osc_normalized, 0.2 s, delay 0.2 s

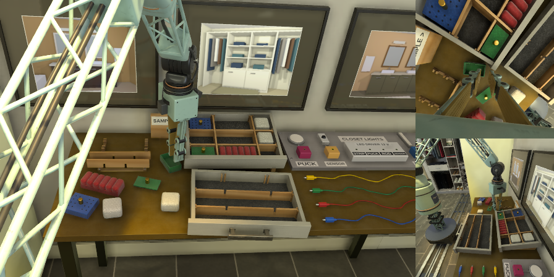R 892 -282 847, 0 0 -100, -91 -41 0, 26. Camera -110 -226 1633, 80 -13 -58, -10 -99 7

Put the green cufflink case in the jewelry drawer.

[0.000, -0.006, -0.103, 0.000, 0.000, 0.000, 0.70]
